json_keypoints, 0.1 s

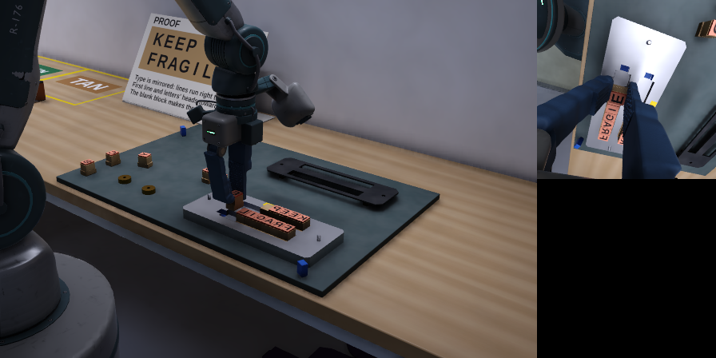R 430 -56 70, -1 0 -100, 100 6 -1, 20. Base. Camera -260 -699 523, 70 58 -41, 64 -77 1
{"arm": {"points": [431.2, -56.4, 190.4, 409.5, -57.1, 70.7, 449.7, -54.8, 70.2]}, "base": [0.0, 0.0, 0.000]}

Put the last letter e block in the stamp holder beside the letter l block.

{"arm": {"points": [430.6, -56.6, 183.8, 419.3, -56.5, 63.9, 439.7, -55.6, 63.7]}}
